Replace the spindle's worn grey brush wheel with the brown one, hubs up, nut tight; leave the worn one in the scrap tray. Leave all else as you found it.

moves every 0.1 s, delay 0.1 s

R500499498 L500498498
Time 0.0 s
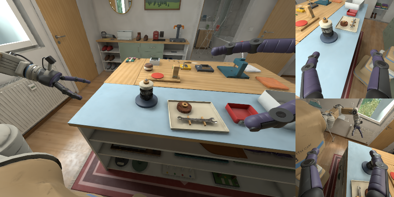C538 R535521290409537519509472596126t500426646i500574647e620531238 L432566353585551513521491403126t500575646i500426647e371536285 E530538

R500497498 L500497498
R500494498e498496502 L501494498e500495501
R501489498e497493503 L501489499e500489501
R501485498e497488504 L500484499e500485501
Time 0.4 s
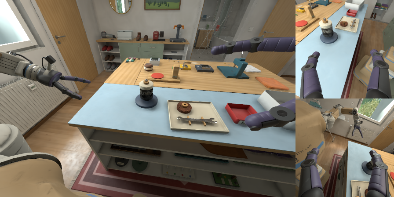C538 R536520290409537519509472596126t500426646i500574647e620531239 L432565353585551513521491403126t500575646i500426647e372536285 E530538

R500481498e496484503 L500480498e500482502
R500477498e496479503 L501476498e500480502
R500474498e496477503 L501474498e500478502
R500476498e497478502 L500476499e500478502
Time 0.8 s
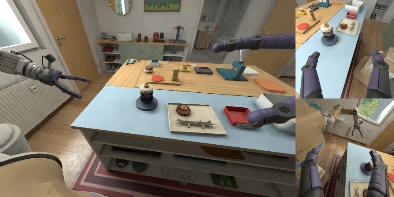C538 R536519290409537519509472596126t500426646i500574647e619530240 L432564353585551513521491403126t500575646i500426647e372535285 E530538

R500479498e497480502 L500478499e500479502
R501479498e498481502 L501479498e500480502
R501477498e498479502 L501477498e500479501
R500480498e498480501 L500479498e500479501
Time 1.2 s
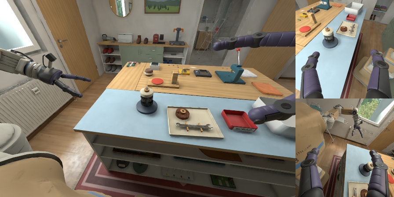C538 R536519291409537519509472596126t500426646i500574647e619532241 L433564354585551513521491403126t500575646i500426647e372536286 E530538

R500481498e498481501 L500479499e500479502
R500479498e498480502 L500478499e500480502
R501478498e498479502 L501478498e500480502
R501477498e498478501 L501477498e500478501
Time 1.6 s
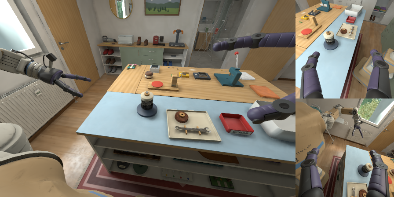C538 R536519291409537519509472596126t500426646i500574647e618531242 L433564354585551513521491403126t500575646i500426647e372535286 E530538

R501477498e498479501 L501477498e500478501
R500480498e498481501 L500480498e500481501
R500482498e499483501 L500482498e500483502
R500480498e499481502 L501479498e500481502
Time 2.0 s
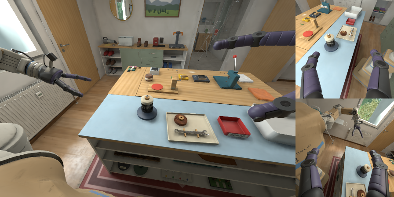C538 R537519292409537519509472596126t500426646i500574647e618531243 L433564354585551513521491403126t500575646i500426647e372535286 E530538

R501477498e498478502 L501476499e500477502
R501477498e498478502 L501476498e501477502
R500477498e498478501 L500476498e500478501
R500480498e499481501 L501479498e500481501
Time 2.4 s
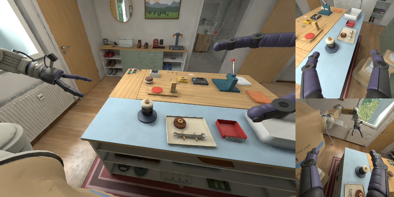C538 R537519292409537519509472596126t500426646i500574647e618531243 L433564355585551513521491403126t500575646i500426647e372535286 E530538

R500481498e498482502 L501480498e500481502
R501479498e498480502 L501478498e500479502
R500478498e499479502 L500478498e500478502
R500476497e498477502 L500476498e500477502
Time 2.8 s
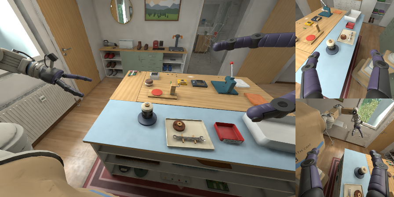C538 R537519292409537519509472596126t500426646i500574647e617532244 L433564355585551513521491403126t500575646i500426647e372535286 E530538

R500476497e498477502 L501475498e500476502
R501475498e498477502 L501475498e501475501
R501479498e498480502 L500479498e500478501
R501483498e499484502 L500482498e500480501
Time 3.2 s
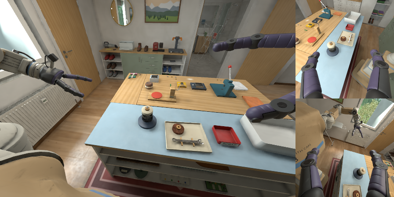C538 R537519292409537519509472596126t500426646i500574647e617532244 L433564355585551513521491403126t500575646i500426647e372534286 E530538

R500487498e499488502 L501487499e500485501
R500492498e499493502 L501492498e500491501
Re499497501
hold
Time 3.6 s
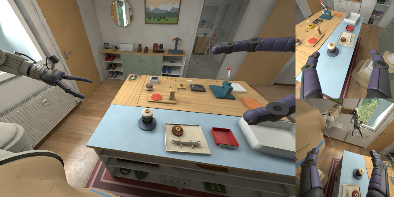C538 R537521292409537519509472596126t500426646i500574647e617534245 L433566355585551513521491403126t500575646i500426647e372535286 E530538

R501499497
hold
hold
B500501502
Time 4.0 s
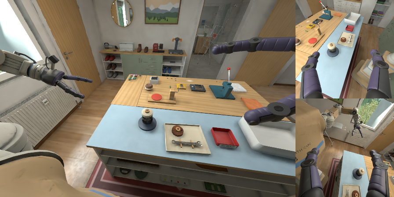C538 R537520292409537519509472596126t500426646i500574647e617534244 L433566355585551513521491403126t500575646i500426647e372535286 E530538

B502504508
L500498499 B505510518
B507516530
B509521540
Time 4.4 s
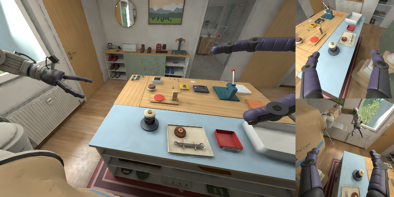C538 R537521292409536519509472596126t500426646i500574647e617534243 L433565355585551513521491403126t500575646i500426647e373535288 E530538

B511526550
B512531558
B514535566
B515539572
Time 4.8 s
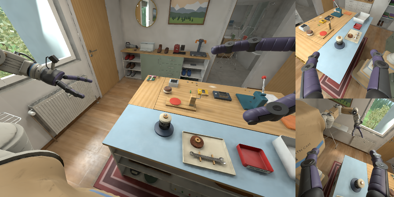C538 R537520292409537519509472596126t500426646i500574647e618534240 L433565355585551514521491403126t500575646i500426647e375535288 E530538

B516541576
B517544581
B517545583
B517546585
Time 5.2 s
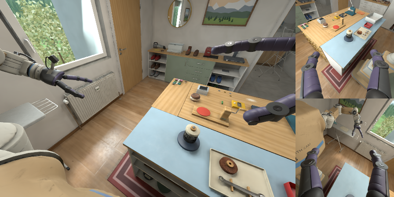C538 R536520292409537519509472596126t500426646i500574647e618534239 L433566355585551513521491403126t500575646i500426647e375535288 E530538

B516544583
B516543580
B516542578
B517539574
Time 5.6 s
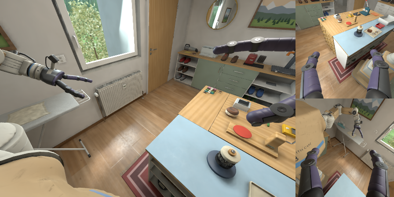C538 R539520291409538519508472596126t500426646i500574647e627535243 L436566354586550514521491403126t500575646i500426647e381536286 E530538

B515534566
B512529556
L514500496 B510525547
L503503496 B508520538
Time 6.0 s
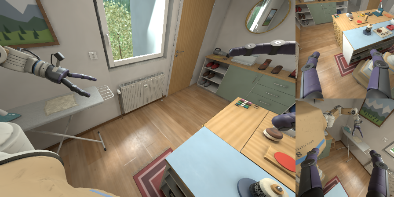C538 R544520290409536519509472596126t500426646i500574647e628536237 L440565354585551514521492403126t500575646i500426647e380537287 E530538

B505515528
L503504500499501500500 B503510516
hold
hold
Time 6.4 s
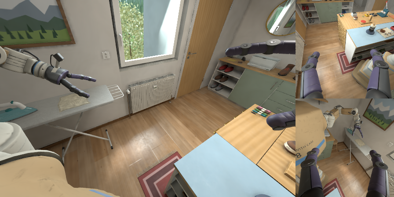C538 R544520290409537519509472596126t500426646i500574647e629536240 L441565354585551513520491402126t500575646i500426647e381537286 E530538

hold
L505502499
hold
hold
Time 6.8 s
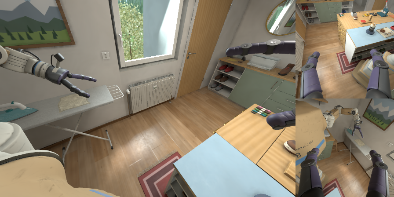C538 R543520291409537519509472596126t500426646i500574647e627536241 L440565354585551513520491402126t500575646i500426647e380537287 E530538

hold
hold
R504501499 L506502499
E490501
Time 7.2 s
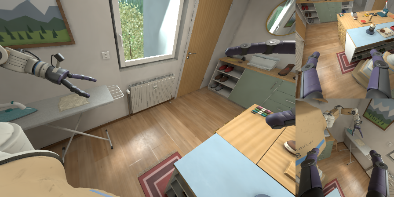C538 R544520290409537519509472596126t500426646i500574647e628536241 L440565354585551513520491402126t500575646i500426647e380537287 E530538

E468505
E436509
E403514
E374518
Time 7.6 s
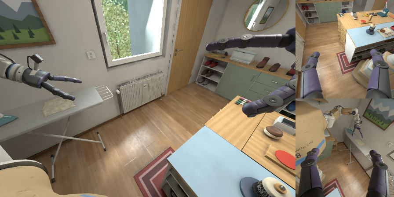C540 R526519300407537494483472594126t500426646i500574647e620535275 L409565333578551536546491412126t500575646i500426647e369536252 E515540

E355521
L505501501 E345522
E348522
E362520
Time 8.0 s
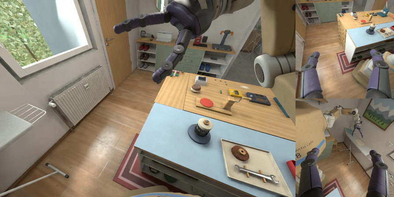C544 R486518303425537446435472571126t500426646i500574647e579534332 L369563270547551572586491449126t500575646i500426647e378535180 E483545

E387517
E420512
hold
hold
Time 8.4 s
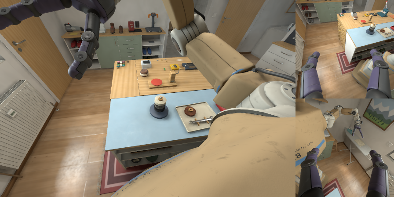C547 R459517291453537420412472539126t500426646i500574647e532533356 L365562214514551585599491488126t500575646i500426647e410534135 E459548

hold
hold
hold
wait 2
R502512512504501503500t500509500i500491500e496496498
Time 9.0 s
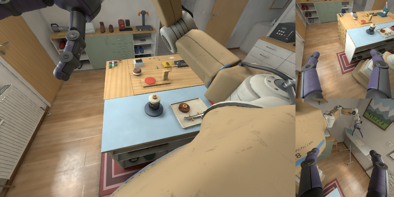C547 R458517291454537419412471537126t500426646i500573647e531533356 L366562212513551585599491490126t500575646i500426647e411534134 E458548

R505524520508502507500t500512500i500488500e512501505
R509538529512504511500t500511500i500489500e523509508
R512546535515504513500t500508499i500490499
R513551538518504513500t500506500i500489500
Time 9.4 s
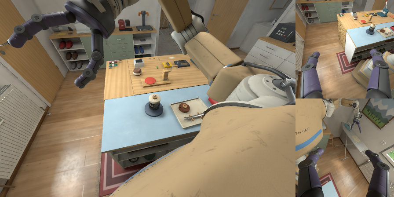C547 R462533302443543430420451534100t500441646i500557647e545538360 L366562212513551585599491490126t500575646i500426647e411534134 E458548

R514552538520503511500t500505500i500489500
R516552536521502509500t500506500i500488500
R518552536521501507500t500507500i500489500
R521551535521499505500t500508500i500489500
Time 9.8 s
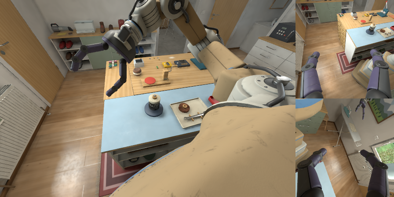C547 R468552315436552444428434521081t500448646i500545647e562546360 L365562212513551585599491490126t500575646i500426647e411534134 E458548

R523552535521498503500t500508500i500488500
R525552534521497502500t500508500i500488500
R526552533521496501500t500508500i500488500
R528550531521495499500t500508500i500489500
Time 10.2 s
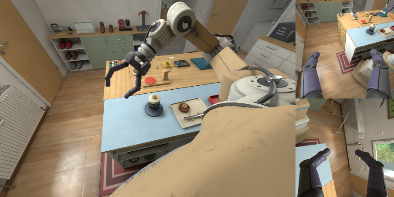C547 R478573328435564459431428497056t500458646i500531647e576550357 L365562212513551585599491490126t500575646i500426647e411534134 E458548

R530550530520494497500t500511500i500494500
R532550529520493496500t500512500i500496500
R534549528520492495500t500512500
R537548528520490494500t500505498i500489497
